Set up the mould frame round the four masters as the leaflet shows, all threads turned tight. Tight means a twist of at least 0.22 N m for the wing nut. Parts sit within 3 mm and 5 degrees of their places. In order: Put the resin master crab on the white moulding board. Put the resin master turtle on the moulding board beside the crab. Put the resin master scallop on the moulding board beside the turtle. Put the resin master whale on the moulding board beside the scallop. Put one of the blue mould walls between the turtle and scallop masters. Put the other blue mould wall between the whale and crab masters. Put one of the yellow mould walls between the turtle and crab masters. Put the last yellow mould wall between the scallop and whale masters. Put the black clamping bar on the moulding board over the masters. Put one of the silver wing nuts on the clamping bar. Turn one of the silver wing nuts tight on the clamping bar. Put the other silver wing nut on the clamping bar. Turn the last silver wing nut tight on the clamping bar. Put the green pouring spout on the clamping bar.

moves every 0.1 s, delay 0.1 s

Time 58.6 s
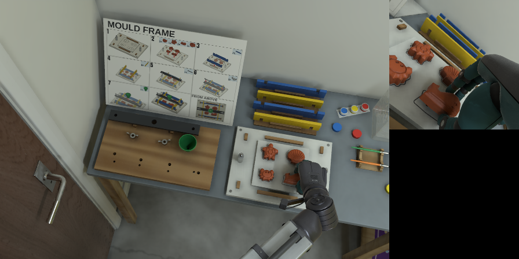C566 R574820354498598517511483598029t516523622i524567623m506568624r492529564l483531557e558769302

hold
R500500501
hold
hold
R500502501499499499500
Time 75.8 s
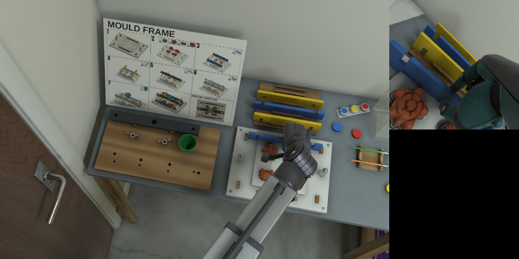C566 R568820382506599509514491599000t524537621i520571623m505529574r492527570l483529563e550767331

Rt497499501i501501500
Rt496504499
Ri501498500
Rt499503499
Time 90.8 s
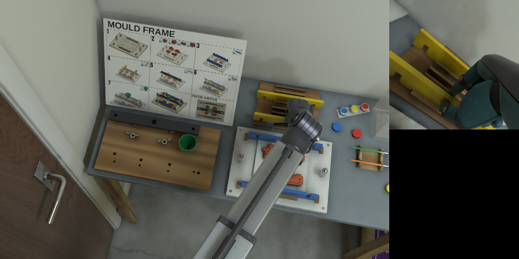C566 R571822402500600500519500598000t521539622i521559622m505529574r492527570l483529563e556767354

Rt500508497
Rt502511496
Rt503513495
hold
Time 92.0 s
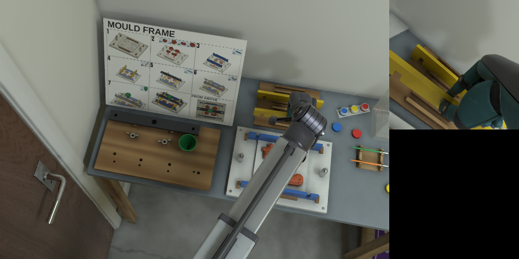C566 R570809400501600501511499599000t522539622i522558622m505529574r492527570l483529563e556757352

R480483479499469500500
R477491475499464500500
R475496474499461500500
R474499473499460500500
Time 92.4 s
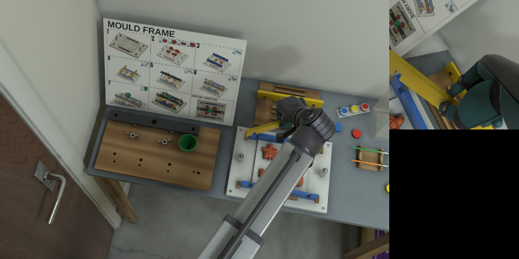C566 R560803390503600500463501593000t522539622i522558622m505529574r492527570l483529563e558750346

R475501473498460500500
R475501473498461500500
R476501474498462500500
R477503476497464500500
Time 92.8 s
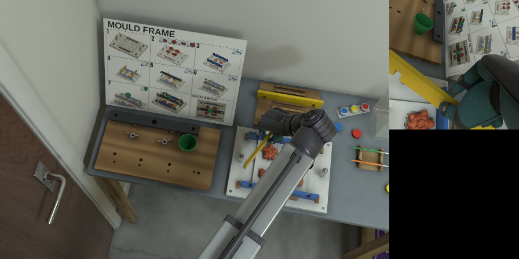C566 R549803378504600501417503556000t522539622i522558622m505529574r492527570l483529563e558750345

R482508482497472500500
R488512489498481501500
R495512494498490501500
R499509498
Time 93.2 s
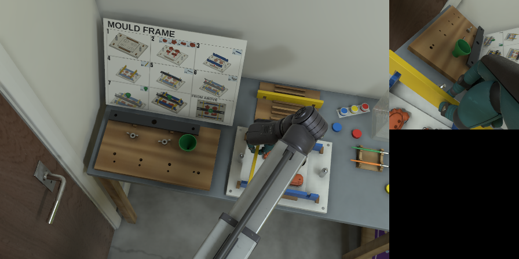C566 R542806371504600500403504522000t522539622i522558622m505529574r492527570l483529563e555752348

R500505500
hold
hold
R500503501500498499500
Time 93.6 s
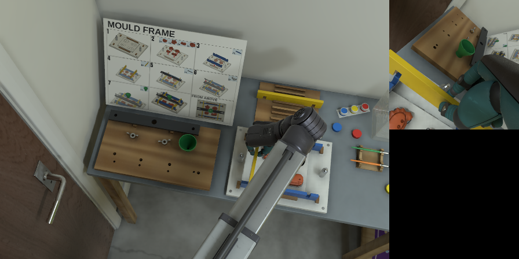C566 R542808371504600499402504521000t522539622i522558622m505529574r492527570l483529563e555754349

R499505501500496499500
R499507501500497499500
R500509500
R500511500
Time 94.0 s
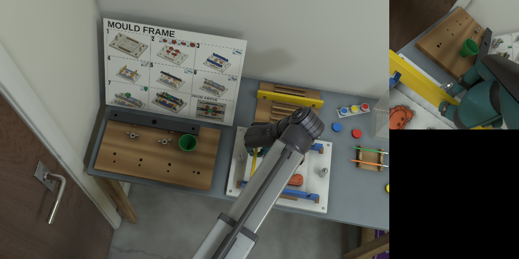C566 R542811371505600499402505517000t522539622i522558622m505529574r492527570l483529563e554755350

R501512500
R500511501
R500509501
R500510500501499500500
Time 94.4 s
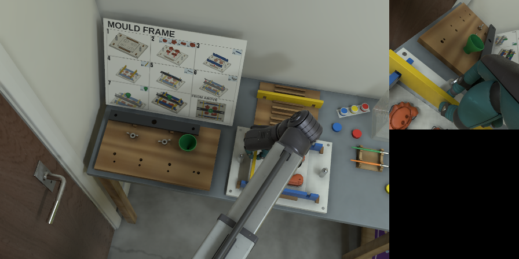C566 R542816371505600499402505517000t522539622i522558622m505529574r492527570l483529563e554760350

R500510500
R500509500
R500506501
R500503501
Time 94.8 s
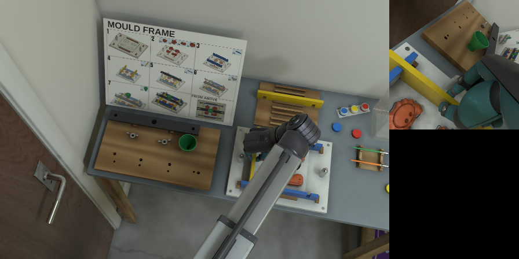C566 R542820371505600500402505517000t522539622i522558622m505529574r492527570l483529563e554763350

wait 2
Rt502492500i500504501
Rt503491500i499504501
Rt504491499
Rt500495500i499504501
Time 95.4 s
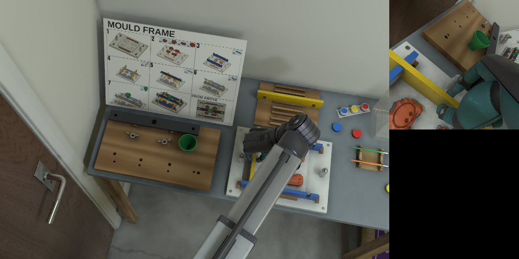C566 R542820371505600500402505517000t524533622i522561623m505529574r492527570l483529563e554764350

Rt497501500i500504501
Rt496503501i500504501
Rt497504500i500504500
Ri500504501
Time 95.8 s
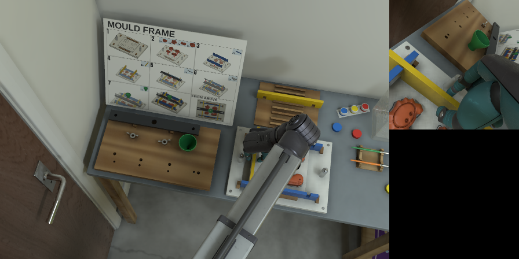C566 R542820371505600500402505517000t522532623i521566623m505529574r492527570l483529563e554764350

Ri500504501
Ri500504500
Ri500504500
Ri500504500
Ri500504500
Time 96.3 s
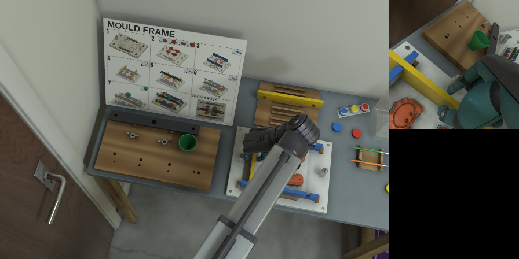C566 R542820371505600500402505517001t521534622i521571624m505529574r492527570l483529563e554764350

R500498500i499504500
R500494501i499504500
R501487503500502500500i499504500
R504481506500506500500i500504500
R511480516500515500500i501504500
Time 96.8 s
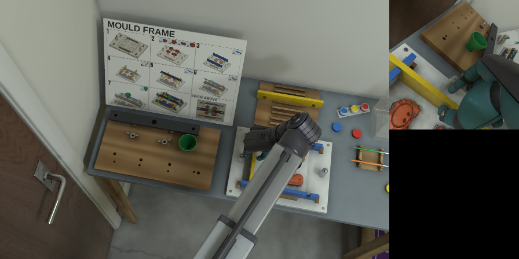C566 R543817371505600500402505518002t521534622i520574624m505529574r492527570l483529563e554761350

R518482528501525501500i501500500
R525489538502534501500i501497500
R530496544502540501500i500496500
R532499547502542501500
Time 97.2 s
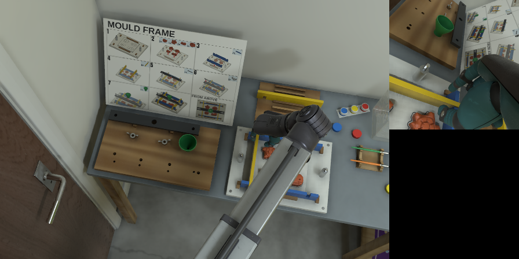C566 R549810382504600499414504551003t521534622i521576624m505529574r492527570l483529563e559756352

R532500547502542501500
R531501547502543501500
R531502547502543500500
R529506543502540500500
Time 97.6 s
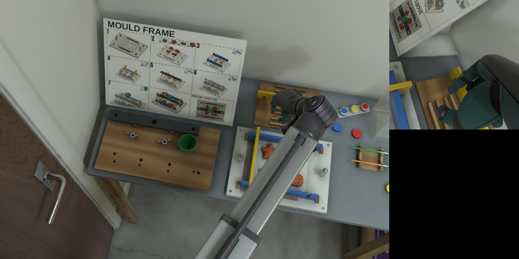C566 R563810403501600498461502592002t521534622i521573624m505529574r492527570l483529563e563756360

R525511539502536500500
R518513529502526499500
R512511518501516499500
R505507508501508499500
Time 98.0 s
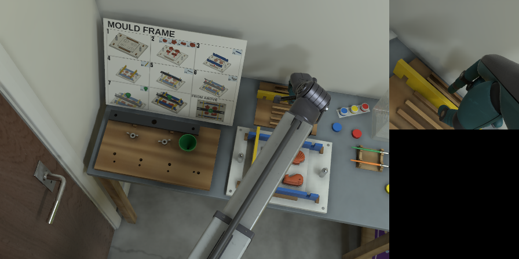C566 R574814420499600499512501599002t521534622i521573624m505529574r492527570l483529563e562760371

R501503503
hold
hold
hold
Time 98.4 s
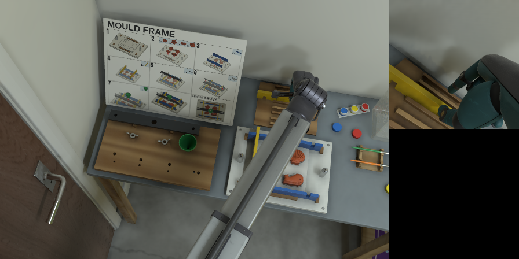C566 R575815422500600500519500598002t521534622i521573624m505529574r492527570l483529563e561762373

hold
R501500499
hold
hold
R500500500
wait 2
R500504500
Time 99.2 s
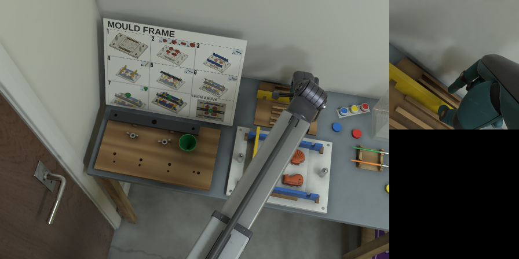C566 R575815421500600500519500598002t521534622i521573624m505529574r492527570l483529563e561762372

R499508500
R499511500
R500513500
R500511501
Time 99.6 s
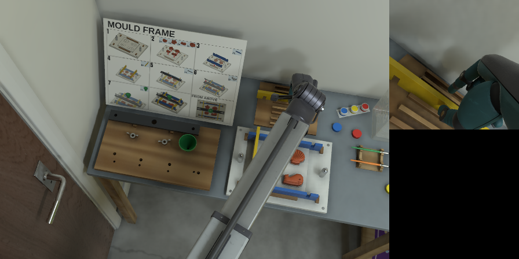C566 R575819421500600500519500598002t521534622i521573624m505529574r492527570l483529563e561764372

R500508501
R500504500
hold
hold
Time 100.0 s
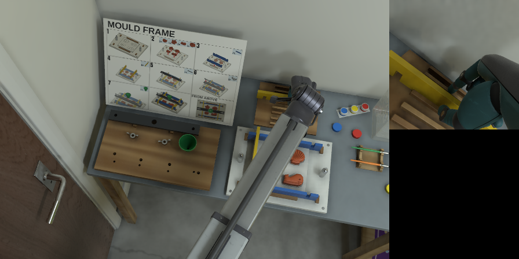C566 R575822421500600500519500598002t521534622i521573624m505529574r492527570l483529563e561768372

hold
Rt500507500i501496500
Ri501490499
hold
Ri500490498
Ri499491498
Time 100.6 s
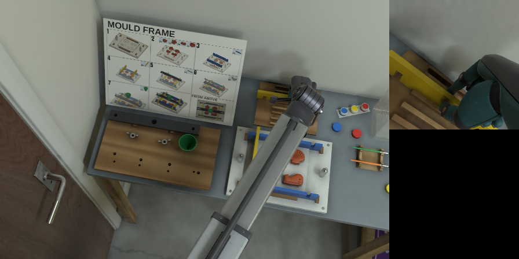C566 R575822421500600500519500598000t521540622i522565623m505529574r492527570l483529563e561768372

Rt500501499i499492498
Rt500503498
Ri499493498
Rt500506497
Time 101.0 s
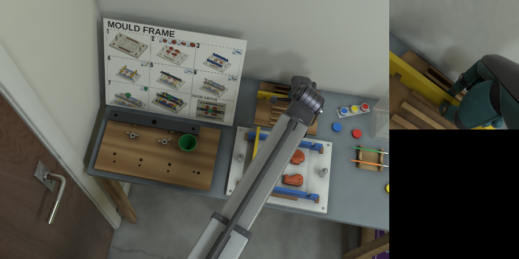C566 R575822421500600500519500598000t521538622i521559622m505529574r492527570l483529563e561768372

Rt501508496
Rt502510496
Rt503513496
hold
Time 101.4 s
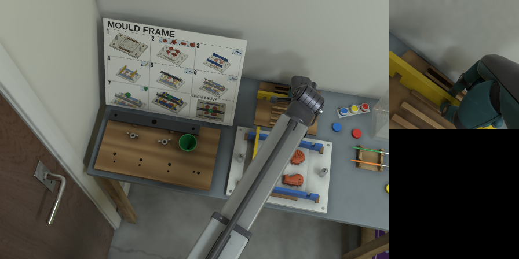C566 R575822421500600500519500598000t520539621i521559622m505529574r492527570l483529563e561768372

R500497500
R500494500
R500487500
R500480500500501500500
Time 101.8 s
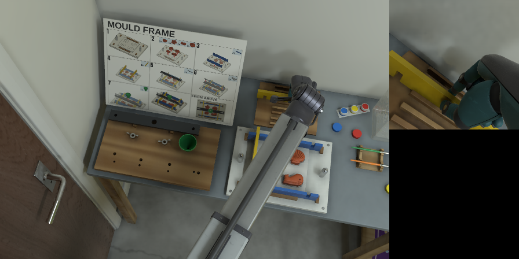C566 R575821421500600500519500598000t521542622i521561622m505529574r492527570l483529563e561766372

R500473497500503500500
R501470493500505500500
R502472483500512500500
R503476474499519500500
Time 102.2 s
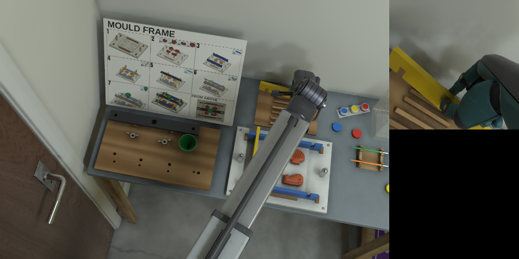C566 R575810420500600500523500597000t522542622i521561622m505529574r492527570l483529563e560757371

R504485465499526500500
R505493459500530500500
R506497456500533500500
R506500455499534500500
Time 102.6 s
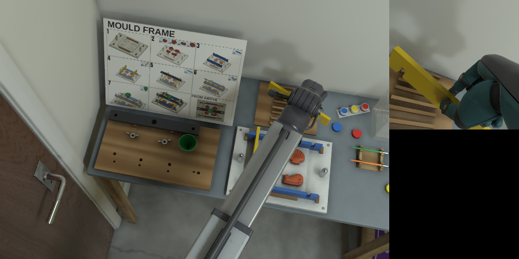C566 R577803405500600501557500582000t522542622i521561622m505529574r492527570l483529563e552751359

R505501455499534500500
R505501455499534500500
R506501454498534500500
R506501455498534500500
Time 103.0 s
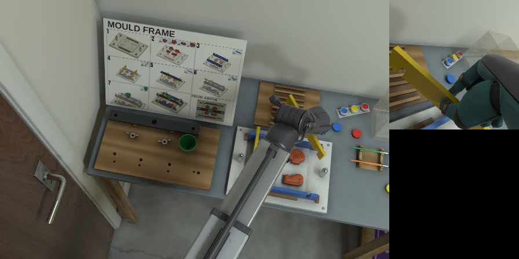C566 R579803385499600501590500544000t522542622i521561622m505529574r492527570l483529563e544750348

R506502457498533500500
R505503459499531500500
R504507468499524500500
R503510478498517500500
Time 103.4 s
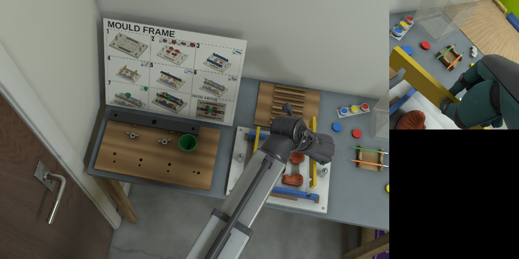C566 R582803366499600501600501496000t522542622i521561622m505529574r492527570l483529563e542751342

R502511489498509500500
R501509497
R500505500
hold
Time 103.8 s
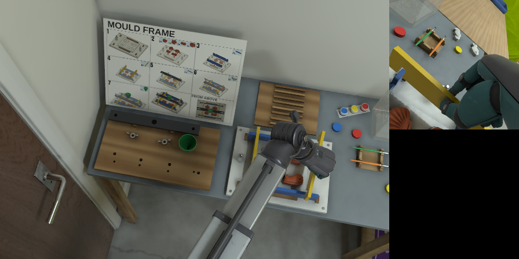C566 R583807360499600500598501480000t522542622i521561622m505529574r492527570l483529563e542754340

R500500501
hold
hold
hold
R499501500500497499500
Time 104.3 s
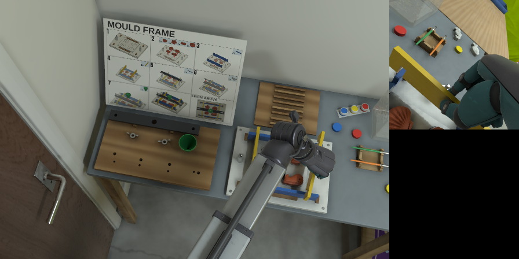C566 R583808360499600500598501480000t522542622i521561622m505529574r492527570l483529563e542754341

R499502501500494498500
R498503501499492497500
R498505500499492496500
R499508500
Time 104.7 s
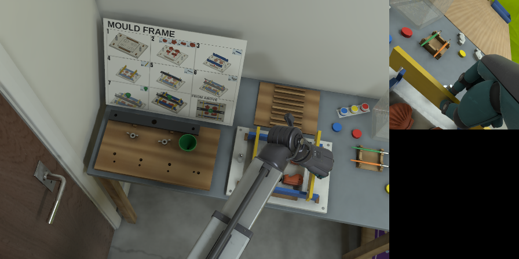C566 R582809360503600499599497489000t522542622i521561622m505529574r492527570l483529563e541756339

R500510500500498499500
R500511501
R500511500
R500510500
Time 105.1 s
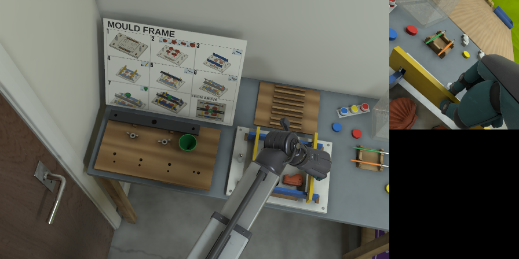C566 R582813360505600499600495493000t522542622i521561622m505529574r492527570l483529563e539760338

R501509500
R501509501
R500510501
R500509500
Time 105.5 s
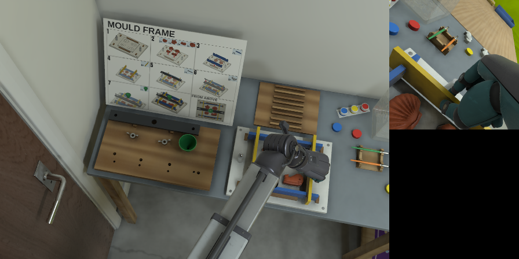C566 R582818360505600499600495493000t522542622i521561622m505529574r492527570l483529563e539764338

R500507500
hold
hold
Rt501492501i500504501
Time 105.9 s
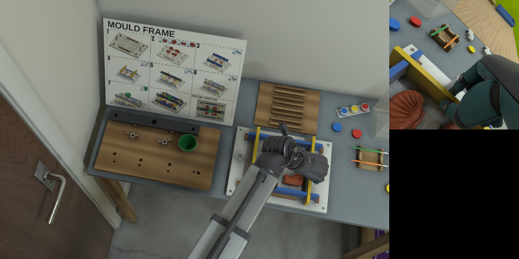C566 R582820360505600499600495493000t522542622i521561622m505529574r492527570l483529563e539766338

Rt502488501
Rt504489500i499504500
Rt501493500i499504500
Rt498500500i500504500
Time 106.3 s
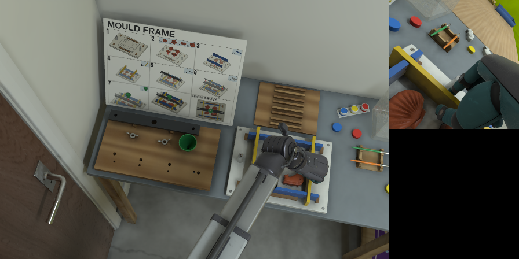C566 R582820360505600499600495493000t525532622i520566623m505529574r492527570l483529563e539766338

Rt496503500i501504500
Ri501504500
Ri500504500
Ri500501500
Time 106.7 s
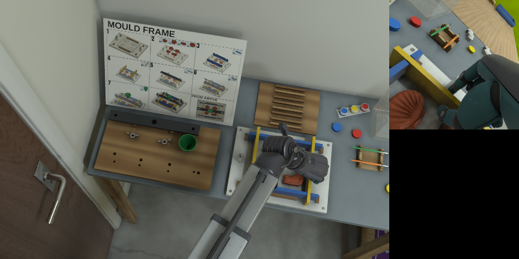C566 R582820360505600499600495493001t521534622i521570623m505529574r492527570l483529563e539766338

Ri500499500
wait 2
R500498501
R500495501
R500488500
R500484500
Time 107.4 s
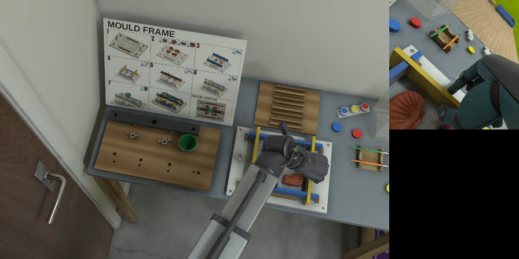C566 R582819360505600499600495493001t521534622i521570623m505529574r492527570l483529563e539765338

R500485500
R501487501
R501493501
hold
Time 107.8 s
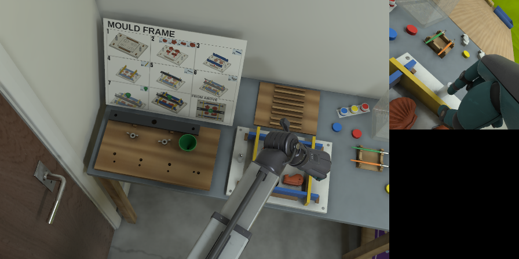C566 R582812360505600499600495493001t521534622i521570623m505529574r492527570l483529563e539759338

hold
R493495503500498500500t494493500i503498500m500524541r499504508l500502505
R485490506500495500500t494490500i503501500m501536546
R473488510499491500500t495487500i502505500m501544539
